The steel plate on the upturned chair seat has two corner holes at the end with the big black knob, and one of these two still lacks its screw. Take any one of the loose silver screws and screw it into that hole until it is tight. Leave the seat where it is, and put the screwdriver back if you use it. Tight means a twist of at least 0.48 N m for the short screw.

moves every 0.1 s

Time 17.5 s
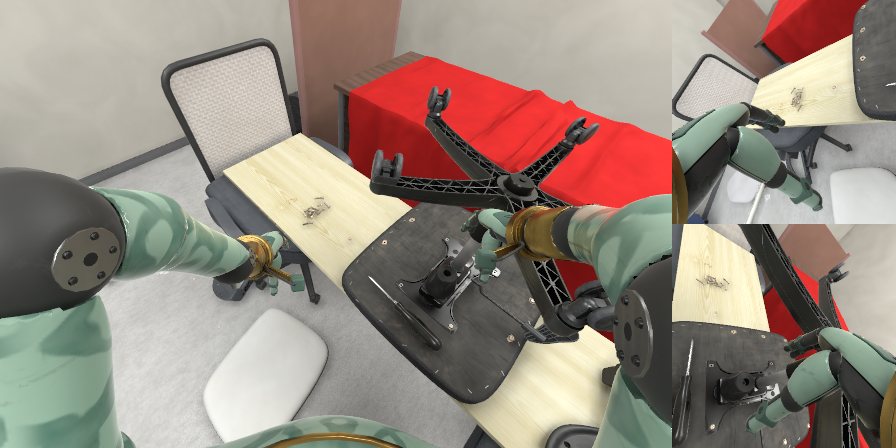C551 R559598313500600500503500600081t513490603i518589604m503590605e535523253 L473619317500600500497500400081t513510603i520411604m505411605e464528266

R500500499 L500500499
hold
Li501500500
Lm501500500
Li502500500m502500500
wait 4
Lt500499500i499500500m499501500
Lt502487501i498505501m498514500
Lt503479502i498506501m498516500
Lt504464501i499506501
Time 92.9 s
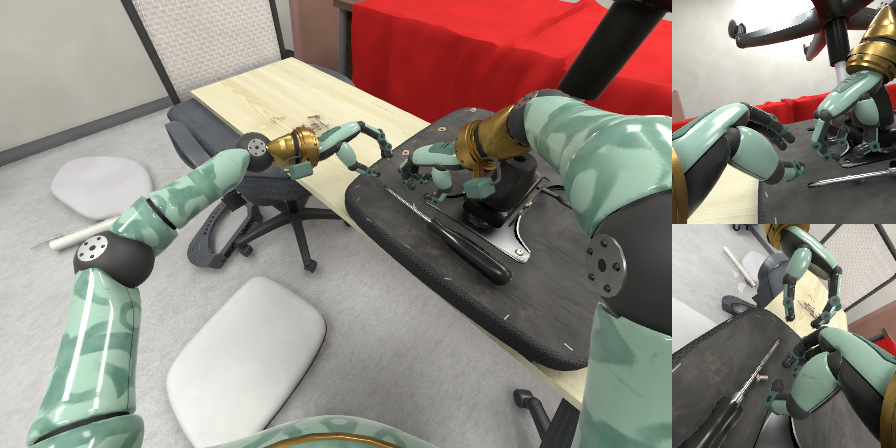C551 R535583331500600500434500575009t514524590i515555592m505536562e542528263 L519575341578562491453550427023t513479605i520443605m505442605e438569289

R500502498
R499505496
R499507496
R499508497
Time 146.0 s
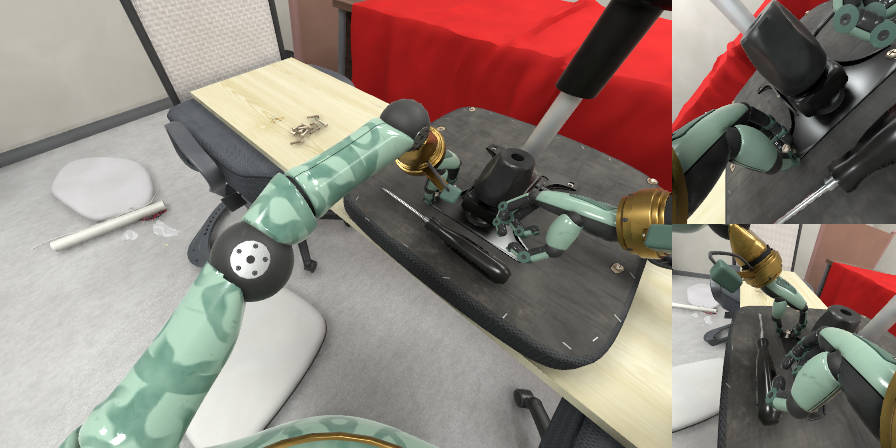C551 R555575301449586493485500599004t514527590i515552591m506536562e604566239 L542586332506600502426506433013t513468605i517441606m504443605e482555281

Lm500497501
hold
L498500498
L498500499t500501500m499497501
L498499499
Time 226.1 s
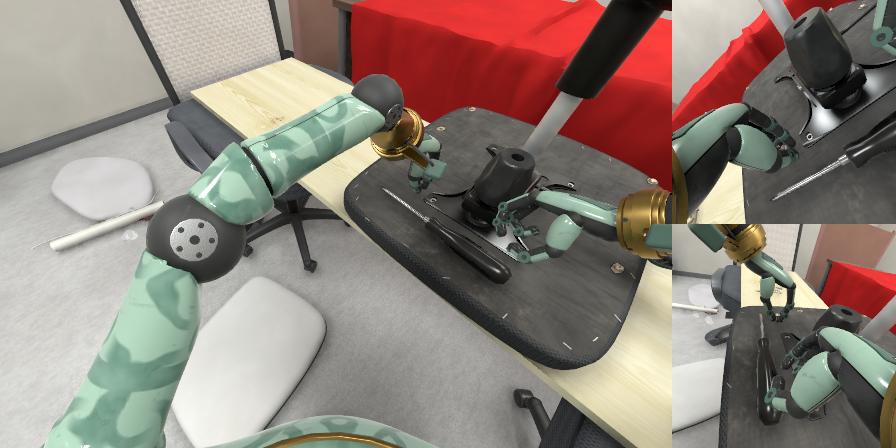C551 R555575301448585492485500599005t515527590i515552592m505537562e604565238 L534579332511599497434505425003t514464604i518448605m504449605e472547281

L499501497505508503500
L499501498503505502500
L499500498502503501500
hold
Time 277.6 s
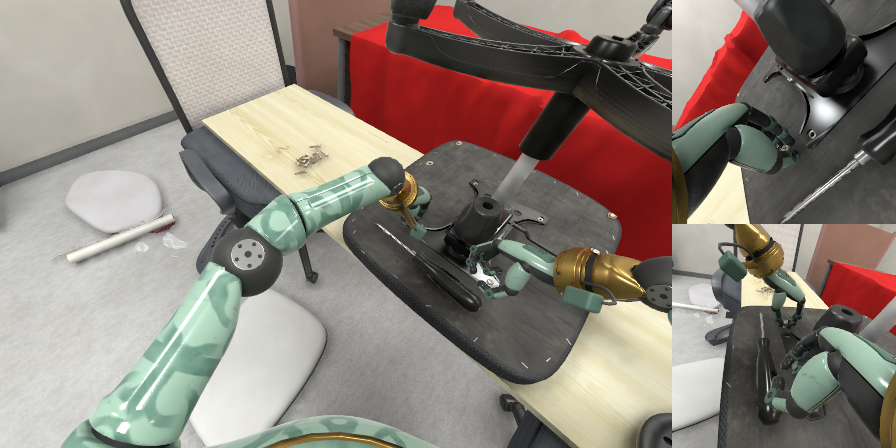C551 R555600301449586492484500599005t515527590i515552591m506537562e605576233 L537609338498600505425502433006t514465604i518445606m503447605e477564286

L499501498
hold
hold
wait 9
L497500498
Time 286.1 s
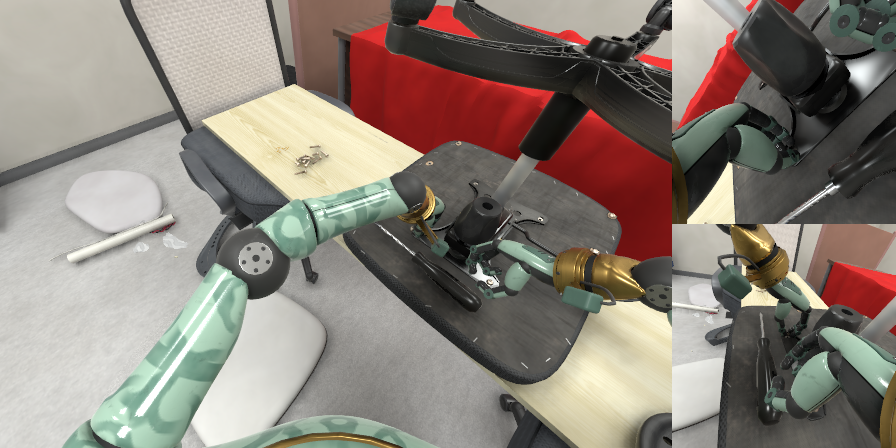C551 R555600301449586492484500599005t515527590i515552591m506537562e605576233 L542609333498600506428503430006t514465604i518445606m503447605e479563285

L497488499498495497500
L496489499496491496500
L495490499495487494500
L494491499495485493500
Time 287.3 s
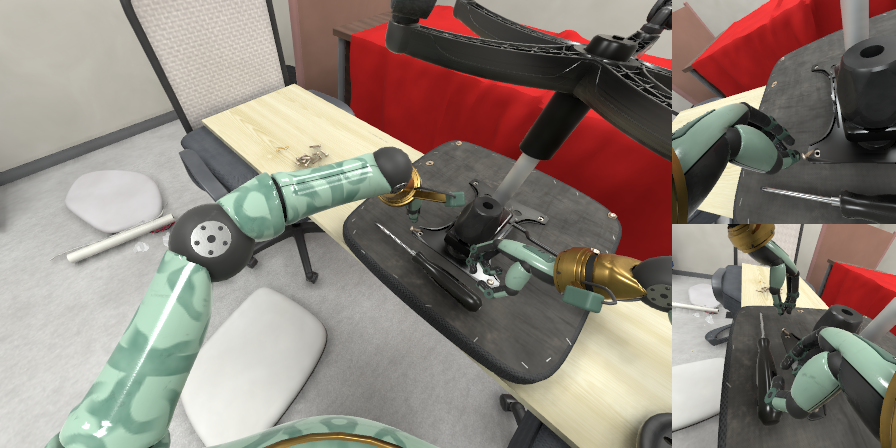C551 R555600301449586492484500599005t515527590i515552591m506537562e605576233 L537599333525596490477496403006t514465604i518445606m503447605e471553285

L489498500494485494500
L489498500494485493500
L488498499494485493500
L488498499494485494500
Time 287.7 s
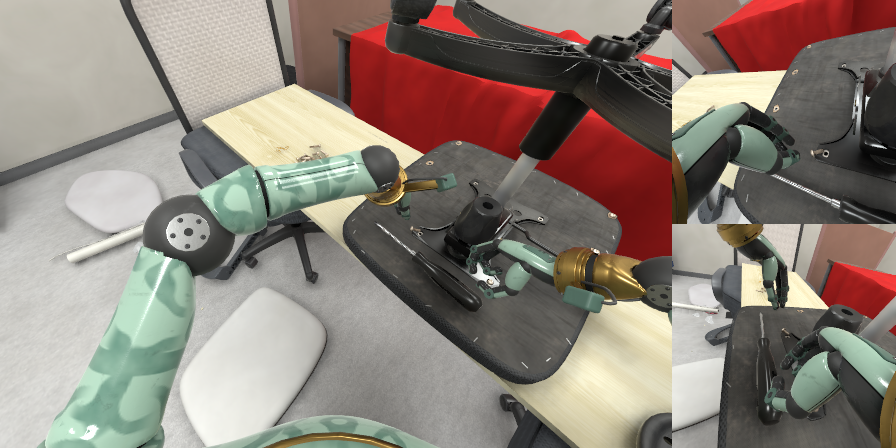C551 R555600301449586492484500599005t515527590i515552591m506537562e605576233 L532597334539591489502487401006t514465604i518445606m503447605e467550284

L489498500494485494500
L489498500494485493500
L488497500494486493500
L488497500494486494500e493500502
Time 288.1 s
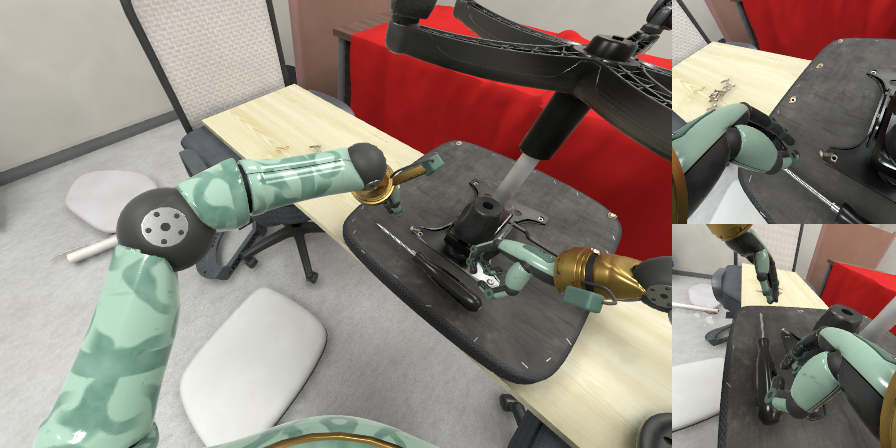C551 R555600301449586492484500599005t515527590i515552591m506537562e605576233 L528596334551586491522477405006t514465604i518445606m503447605e464548284

L489498499495485494500e494500502
L489499499495485493500
L489498500494485493500
L489497500494485494500
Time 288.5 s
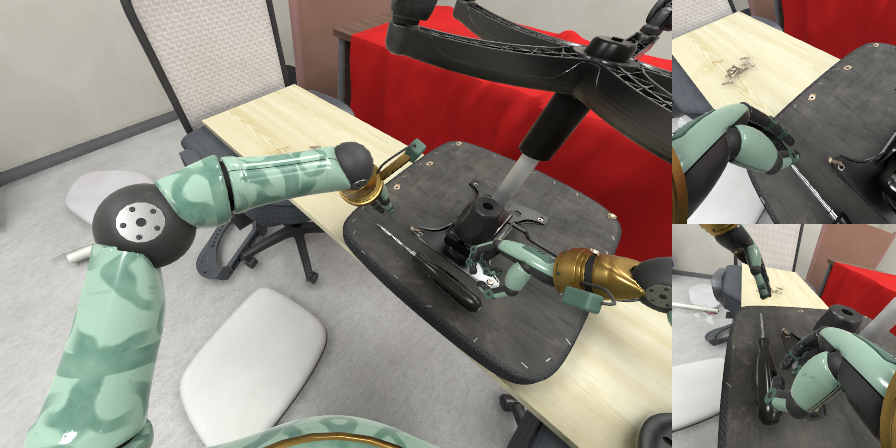C551 R555600301449586492484500599005t515527590i515552591m506537562e605577233 L524596335559580496538468413006t514465604i518445606m503447605e460547284

L489498499494485494500
L489498499494485493500
L490498499494486493500
L490498499495486494500
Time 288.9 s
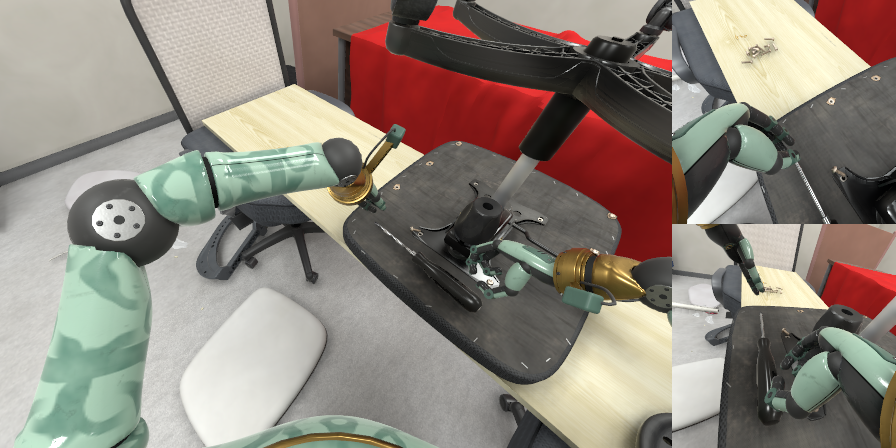C551 R555600301449586492484500599005t515527590i515552591m506537562e605577233 L520594335568573505554454430006t514465604i518445606m503447605e457545283

L491499499495488495500
L493499499496490496500
L494499499498493497500
L496499499499496498500
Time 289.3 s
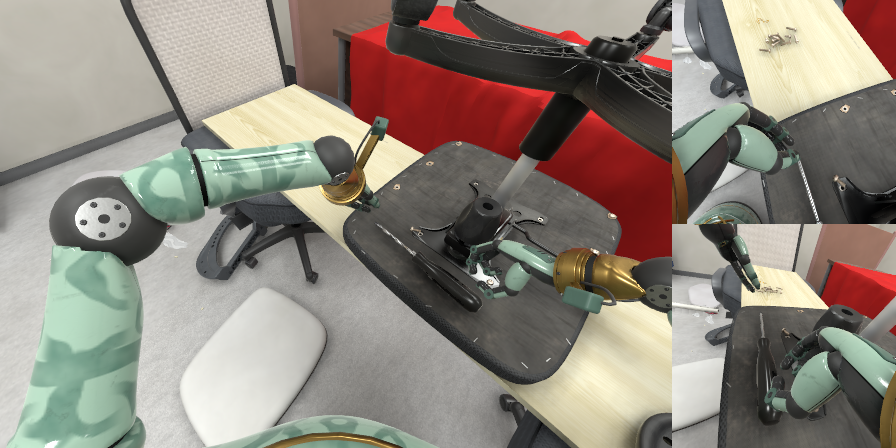C551 R555600301449586492484500599005t515527590i515552591m506537562e605577233 L517594335572569512561446441006t514465604i518445606m503447605e456543282

L498499499499498499500
hold
hold
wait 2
L499501500
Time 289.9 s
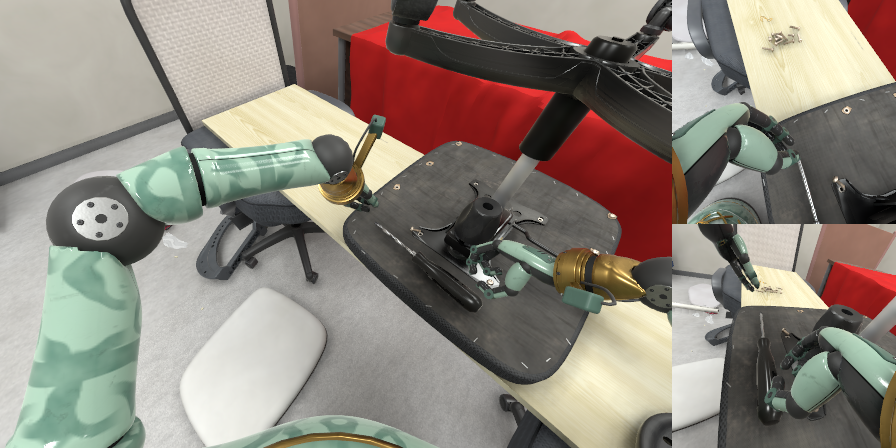C551 R555600301449586492484500599005t515527590i515552591m506537562e605577233 L517593336572568512561445443006t514465604i518445606m503447605e456543282

hold
L500500499
hold
hold
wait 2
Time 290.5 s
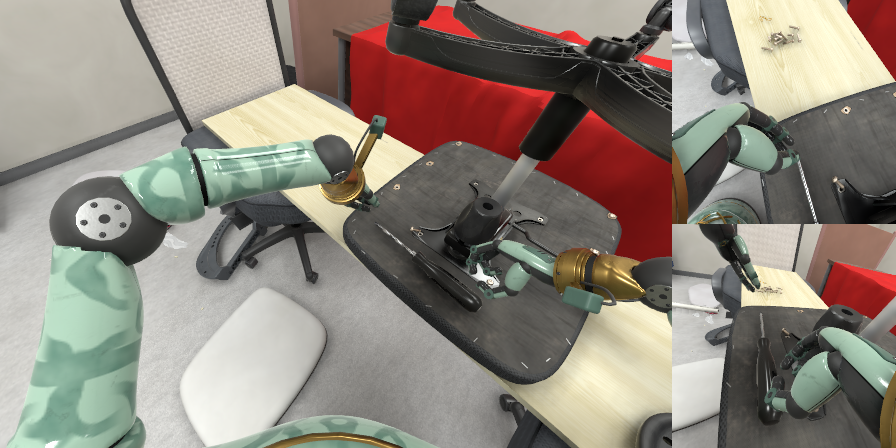C551 R555600301449586492484500599005t515527590i515552591m506537562e605577233 L517594336572568512561445443006t514465604i518445606m503447605e456544282

R499499499e500502503 L498499499e500507502
Re500504504 Le501510501
Re500506504 Le502511500
R499499499e500507505 Le503512499
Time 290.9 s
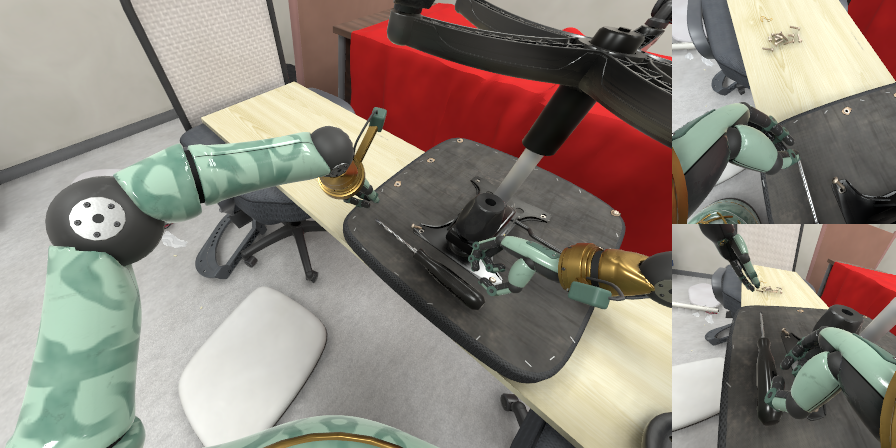C551 R555597301449586492484500599005t515527590i515552591m506537562e605575234 L517590336572568512561445443006t514465604i518445606m503447605e456543282

Re500509505 Le504514498
Re499510506 L500499499e505516498
Re499510506 Le505517498
Re499509506 Le505517498
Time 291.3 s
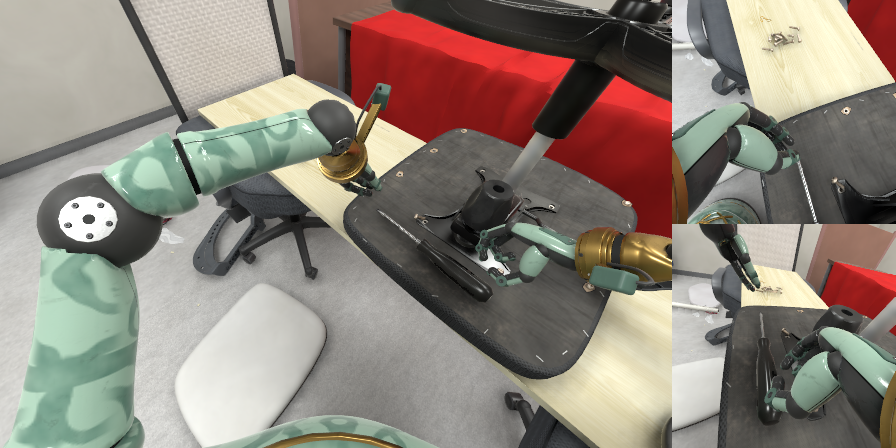C551 R555589301449586492484500599005t515527590i515552591m506537562e605572236 L517582336572568512561445443006t514465604i518445606m503447605e457541281

Re499508505 Le506517498
Re498508505 Le507517498
R500500499e498508505 L499500499e507516498
Re498507505 Le506515499
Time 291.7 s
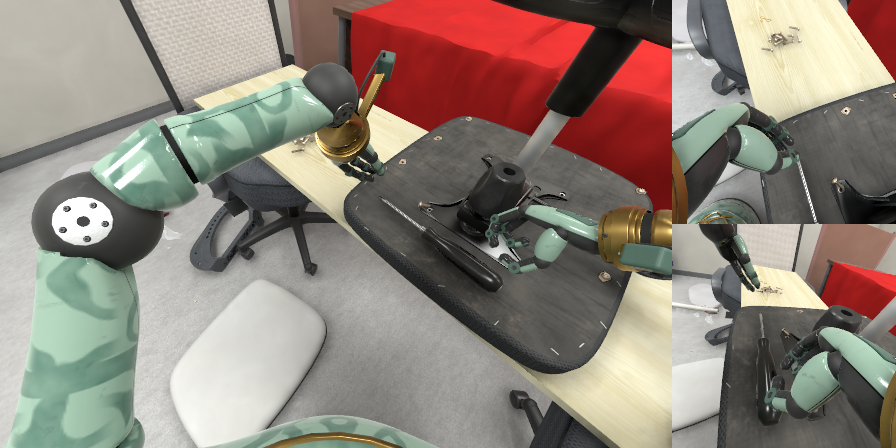C551 R555581301449586492484500599005t515527590i515552591m506537562e604569237 L517575336572568512561445443006t514465604i518445606m503447605e459541279

R499501499e499505504 L499501499e506512500
Re499503503 Le505509500
hold
hold
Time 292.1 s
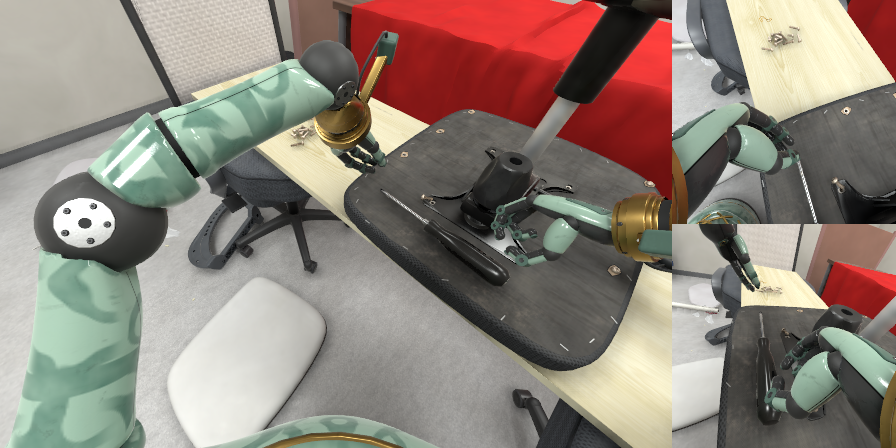C551 R555577301449586492484500599005t515527590i515552591m506537562e604566238 L517570336572568512561445443006t514465604i518445606m503447605e460539279

hold
hold
R494500503500503497500t500501500i500499500
R488499508499506493500t500503499i500497499m500500499
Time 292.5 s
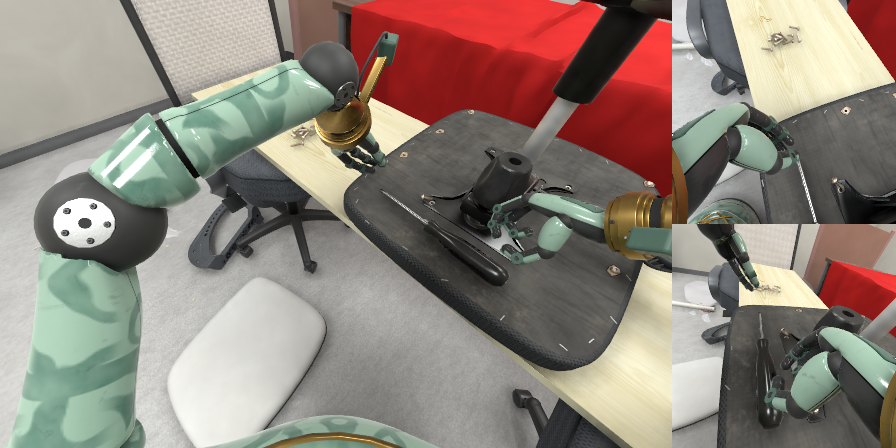C551 R554577302451587493487501599004t515527590i515551591m506537562e604565239 L517571336572568512561445443006t514465604i518445606m503447605e459539279

R483498512499508490500t500501500i500499500m500500501
R479498515500510488500t500503499i500497499m500500499
R478498516500511487500t500500501i500501501m499500501
R478498517500512488500
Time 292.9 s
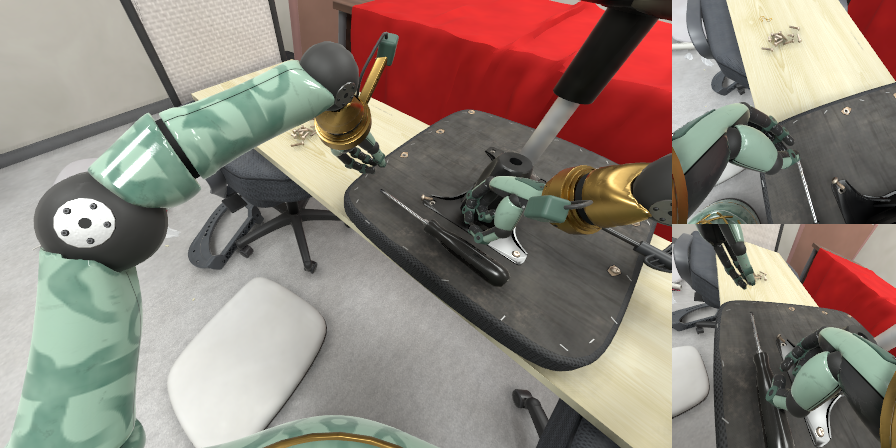C551 R546576309468595498503503600002t515529590i515550591m505537562e598551246 L517571336572568512561445443006t514465604i518445606m503447605e460539279

R481501519500512488500
R485504522500511488500
R490508526500511488500
R494512529501511487500
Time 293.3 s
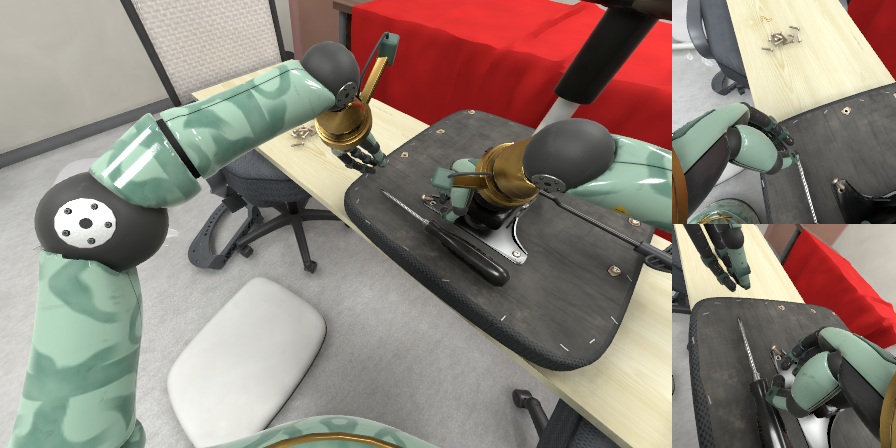C551 R541579320487599501521501598003t515528591i515551592m505537562e585539256 L517571336572568512561445443006t514465604i518445606m503447605e460539279

R497514531501511487500
R499515531500511488500
R502516525500508492500
R504516518501504495500
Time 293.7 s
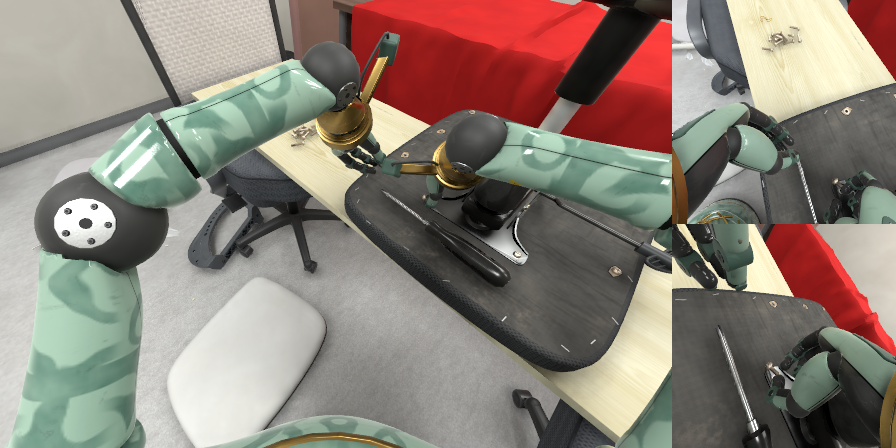C551 R541586332502600502534498594003t515528591i515551592m505537562e571536267 L518571336572568512561445443006t514465604i518445606m503447605e460539278

R505514510
R504511504
R502508501
R500505500
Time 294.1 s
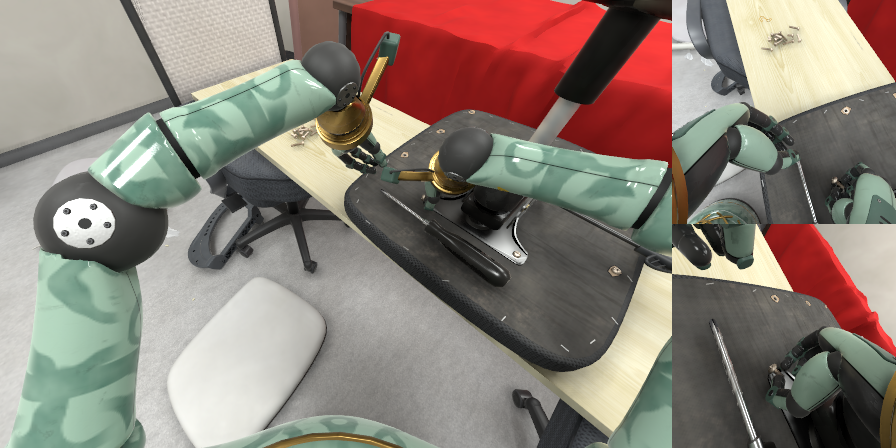C551 R543590335503600503534496594003t515528591i515551592m505537562e570538269 L517571336572568512561445443006t514465604i518445606m503447605e460539278

hold
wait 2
R499500499t499505500i500495500
R499502498
Ri500495500
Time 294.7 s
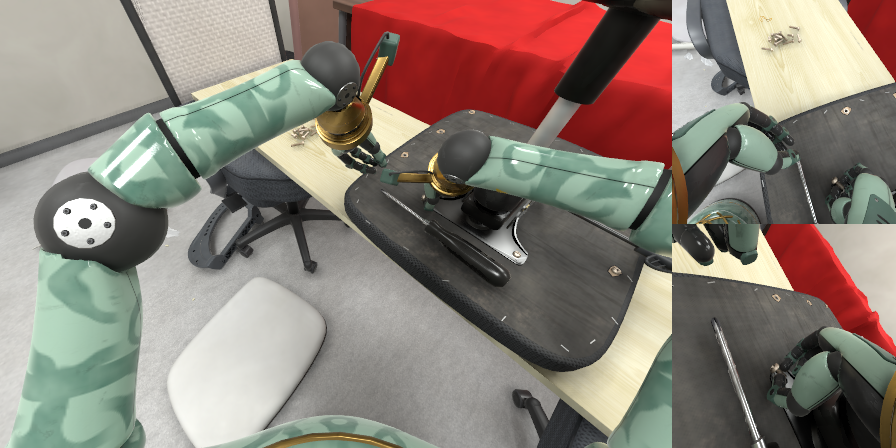C551 R542591335503600503534496594000t514531591i515548592m505537562e570539270 L517571336572568512561445443006t514465604i518445606m503447605e460539279

R500502499t500504500i501495500
Rt500500499i500498499
Rt501502498i501496498m500500498
R499502499m501500497
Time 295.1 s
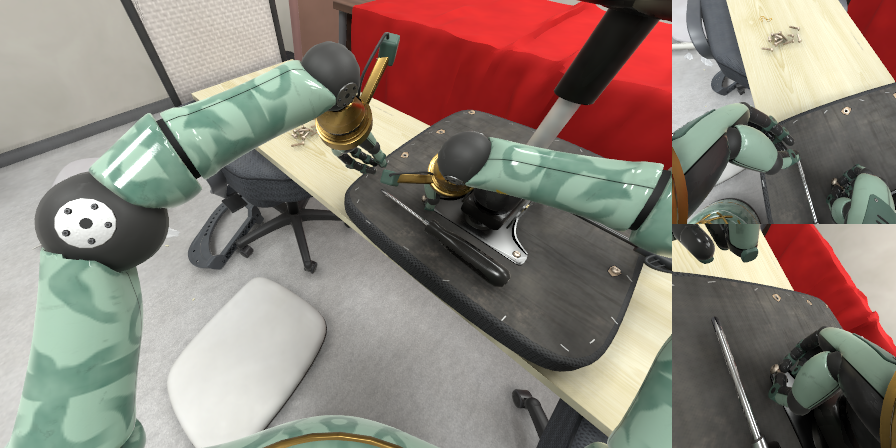C551 R543591335503600503534496594000t514532590i516546592m505537562e571539270 L518571336572568512561445443006t514465604i518445606m503447605e460539279

Rt501504498i501496498
Rm500500497
hold
hold
R499500499m500500497
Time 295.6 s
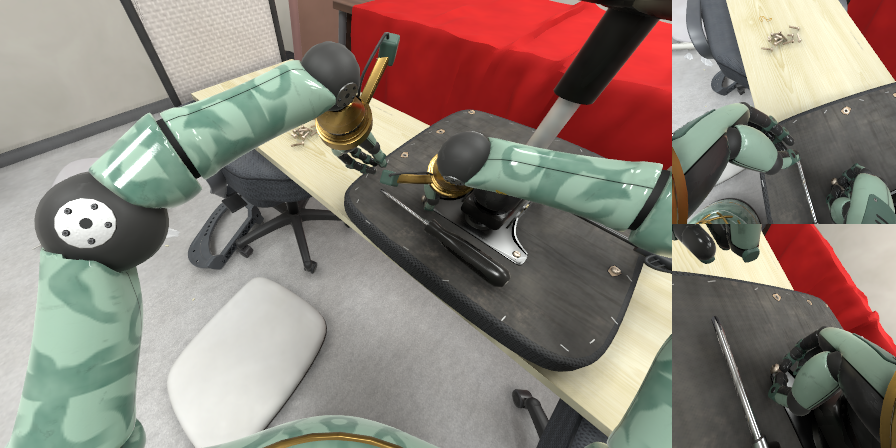C551 R542591335503600503534496594000t515532590i516546591m505537558e570539270 L517571336572568512561445443006t514465604i518445606m503447605e460539279

hold
R499499499
R499498499
hold
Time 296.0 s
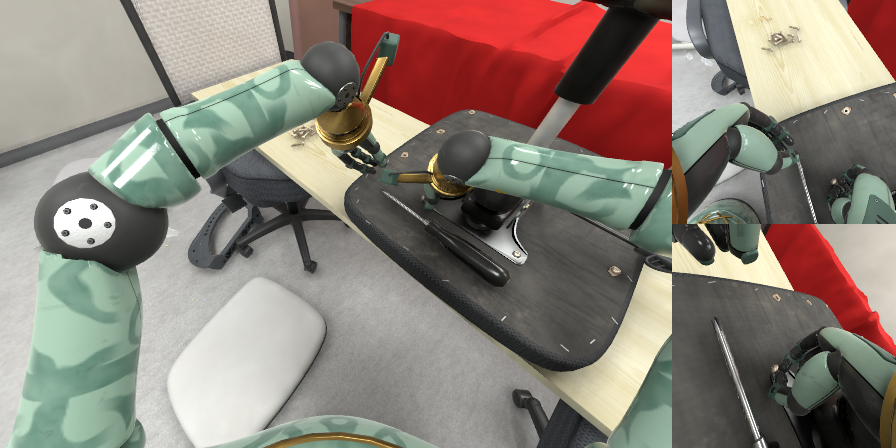C551 R542591335503600503534497594000t515533590i516546592m505537555e570539270 L517571336572568512561445443006t514465604i518445606m503447605e460539279

Ri500496498m500501499
hold
hold
R499499500
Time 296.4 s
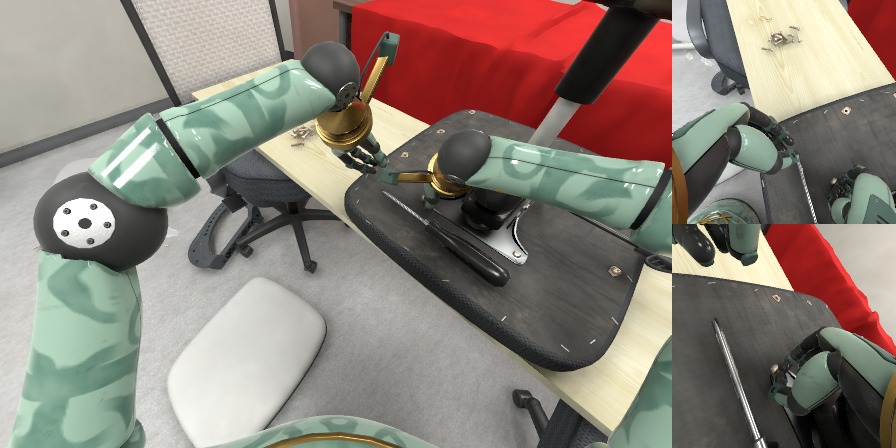C551 R542591335503600503534496594000t515532590i516546592m505538554e570539270 L517571336572568512561445443006t514465604i518445606m503447605e460539279

R497499501
R494500503500499500500
R491500505501497501500
R490500506502496501500
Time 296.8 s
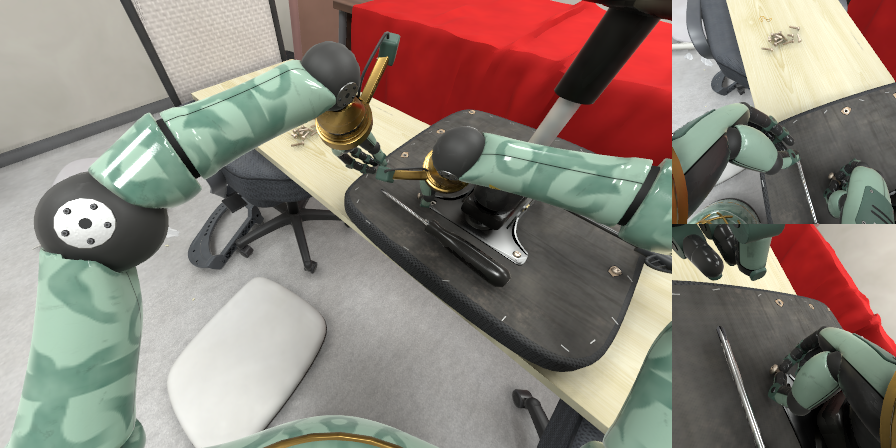C551 R540591337503600503532496595000t515532590i516546592m505538554e569539271 L517571336572568512561445443006t514465604i518445606m503447605e460539279

R491500506502496501500
R494501505
R496502503
R497502501
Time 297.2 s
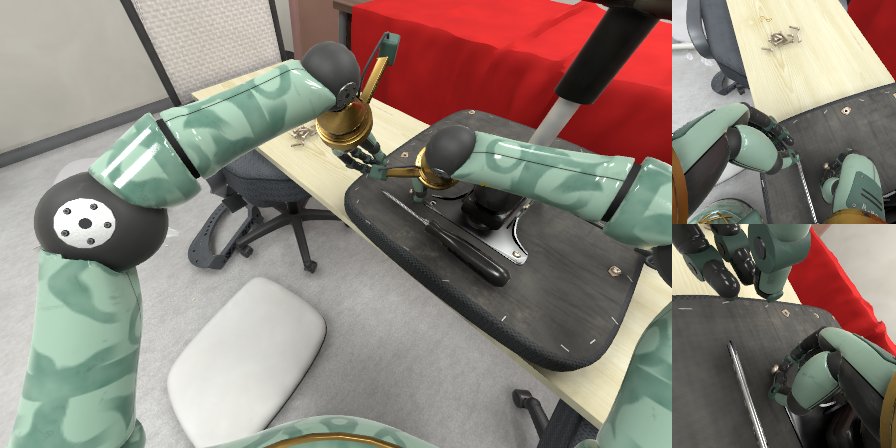C551 R538591339501600505529495596000t515532590i516546592m505538554e567540272 L517571336572568512561445443006t514465604i518445606m503447605e460539279

hold
hold
Rt501503499i501497498m500500499
Rt500501500i500499500
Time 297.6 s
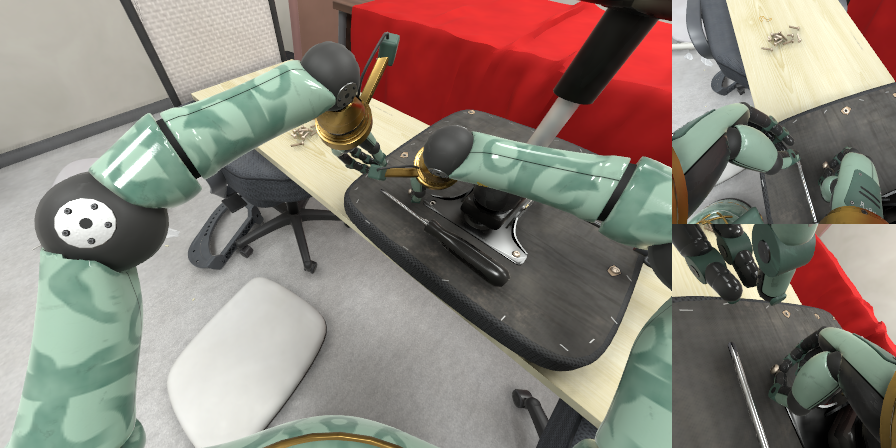C551 R537591340501600505529495596000t514533590i516546592m505538554e567540273 L517571336572568512561445443006t514465604i518445606m503447605e460539279

Rt500499500i500501500m500500501
Rt500497500i499502500m500500501
Rt500496500i499504500
Rt500495500i499505500
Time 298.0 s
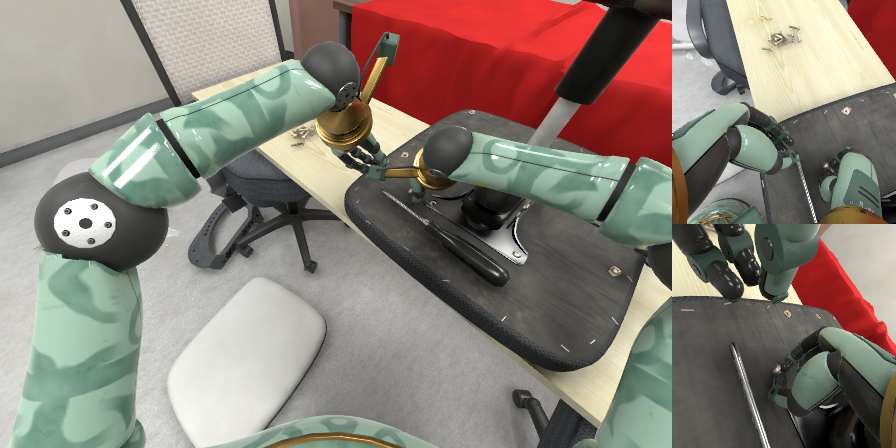C551 R537591339501600505529495596000t514531590i515547592m505538555e567540273 L517571336572568512561445443006t514465604i518445606m503447605e460539279

Rt500497500m500500502
Rm500499504
Rm500499506
hold
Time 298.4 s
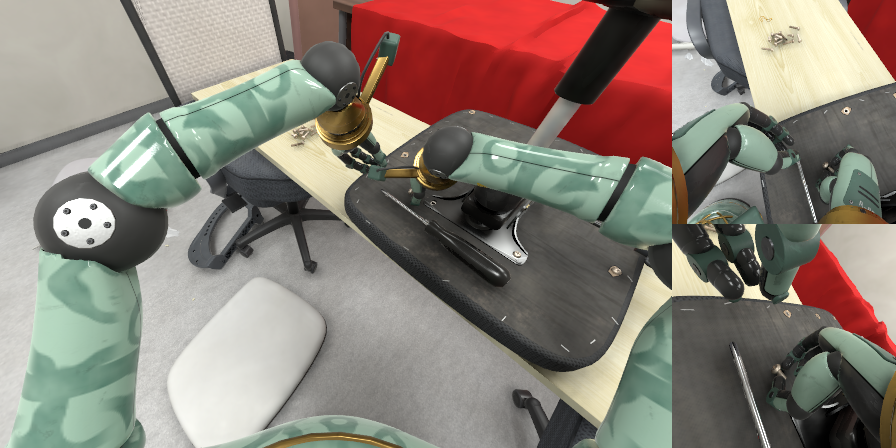C551 R537591339501600505529495596004t514527590i515552592m505537557e567540273 L518571336572568512561445443006t514465604i518445606m503447605e460539278

Rt500499501m500500502
Rm500500502
Rm500500502
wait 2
R500500498
R501500498
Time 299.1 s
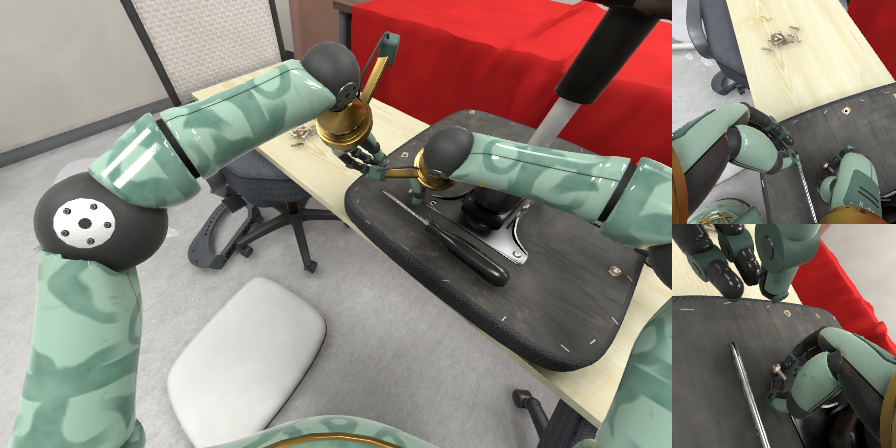C551 R537591339501600505529495596005t514526591i515552592m505536562e567540272 L517571336572568512561445443006t514465604i518445606m503447605e460539278

R502500499
hold
R500500499
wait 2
Rt501505500i501495500
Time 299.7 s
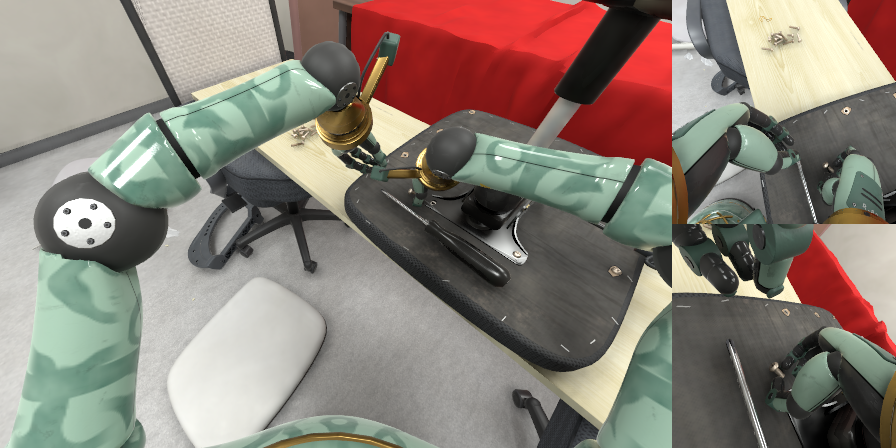C551 R538591339501600505529495596005t514526591i515552592m505536562e568540272 L517571336572568512561445443006t514465604i518445606m503447605e460539278

R500501499
R500502499i501495500
Rt500503500i501495500
R499502499t500503500i501495500
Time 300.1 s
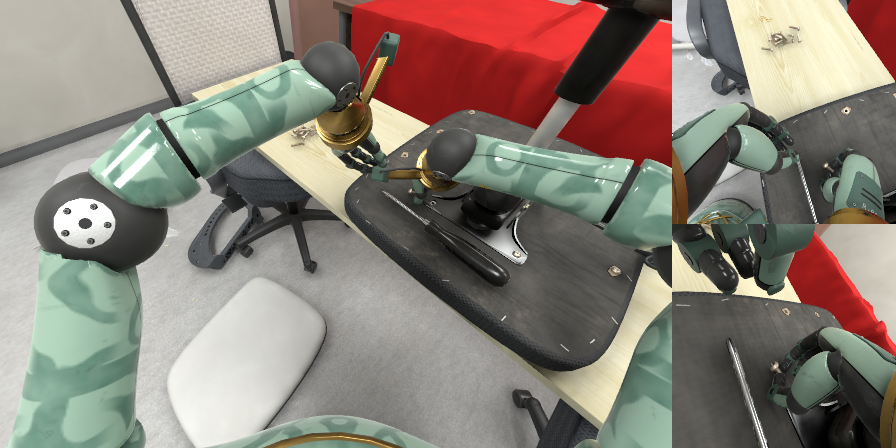C551 R538592339501600505529495596000t515531591i516546592m505536562e568540273 L517571336572568512561445443006t514465604i518445606m503447605e460539279

Rt500498500i500499500
Rt500500498i500498498m500500499
Rt500502497i500496497m500500497
Ri500497498
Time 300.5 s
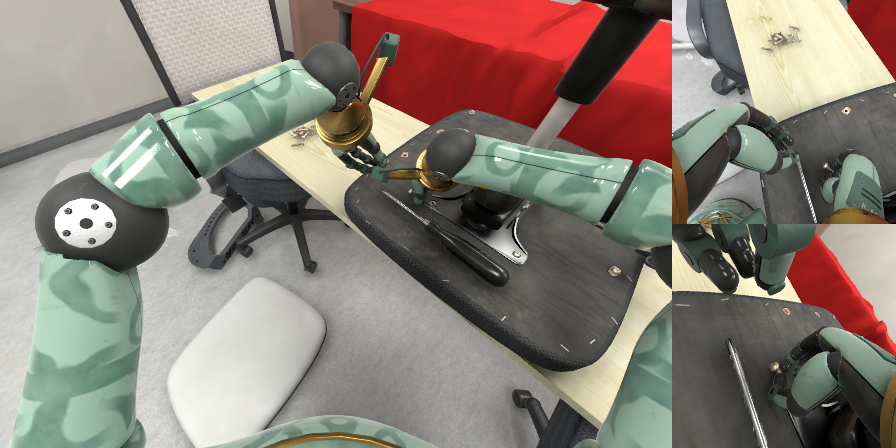C551 R538592339501600505529495596000t515531590i516545591m505537561e568540273 L517571336572568512561445443006t514465604i518445606m503447605e460539279

Rt500504499i500496499m500500497
Rm500500497
R499500498
R499500498m500500497
